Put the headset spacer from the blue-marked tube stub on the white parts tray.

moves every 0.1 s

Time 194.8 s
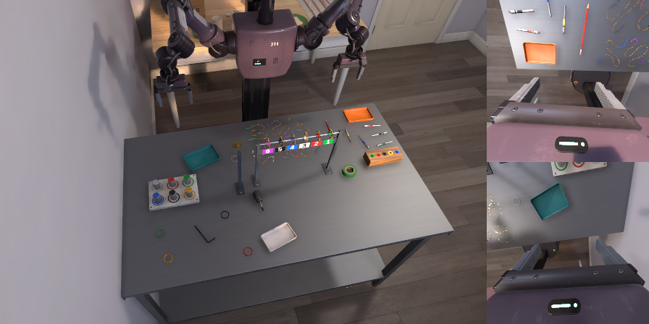C554 R427736503500600500401500486110e427670579 L612747556500600500401500486110e624674631

R500499501 L500500501
R500497501 L500497501
R500490501e501491498 L500490501e500490498
R500482502e500482499 L500482501e500482498
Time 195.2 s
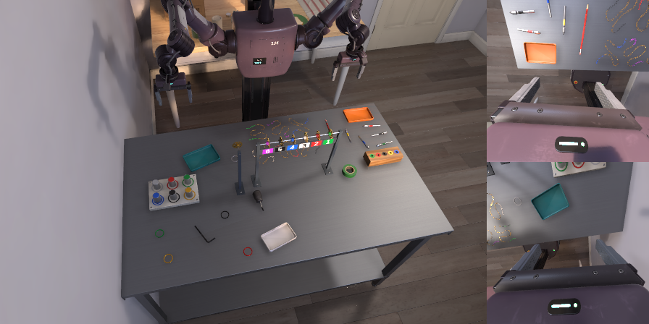C554 R427733503500600500401500486110e428668579 L612744555500600500401500486110e624672631

R500476502e502478498 L500476502e499477499
R500475502e504478498 L500474502e498477499
R500477501e503479498 L500477501e499478498
R500478501e501480498 L500479501e499479498
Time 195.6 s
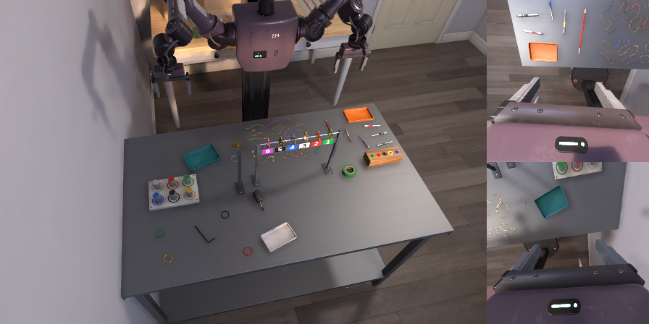C554 R427723503500600500401500486110e428658579 L612734556500600500401500486110e624663632

R500480501e501480498 L500480501e500479498
R500485501e497482498 L500485501e503481498
R500492501e496489498 L500493502e504488497
hold
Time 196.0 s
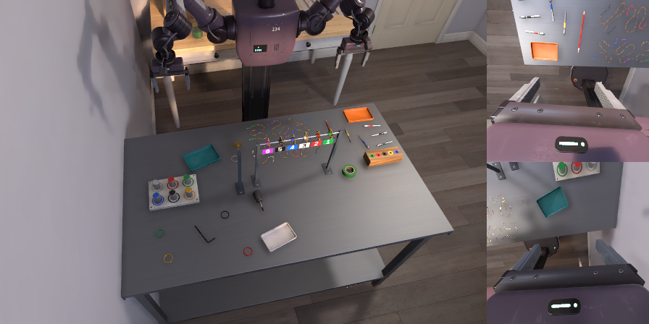C554 R427717503500600500401500486110e427651579 L612728556500600500401500486110e625655631

hold
hold
hold
hold
B500497506
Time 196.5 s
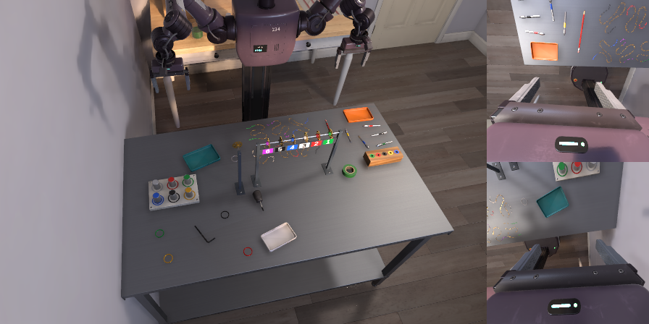C554 R427717503500600500401500486110e427651579 L612728556500600500401500486110e625655631

B499491517
B499485529
B499479541
B499473552
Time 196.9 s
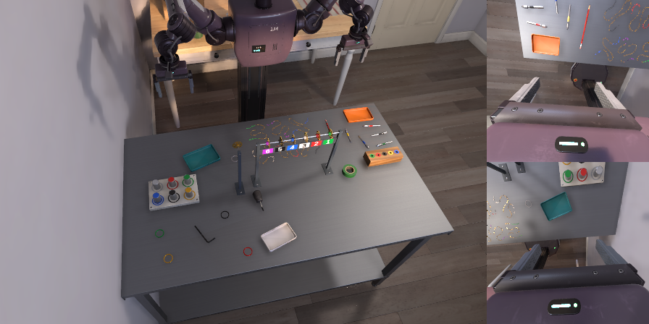C554 R432717495500600500402500478110e425651571 L612728563500600500402500478110e618655640

L498499500 B499468560
B499465566
B499463571
B499462575
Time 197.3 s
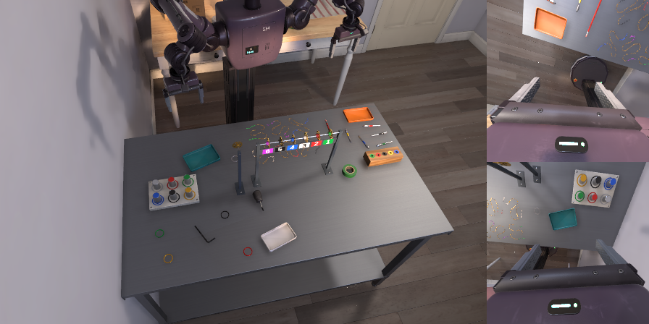C554 R445717478500600500409500459110e423651551 L608728581500600500409500459110e598655657

B499462575
B499463572
B499465568
B499468562
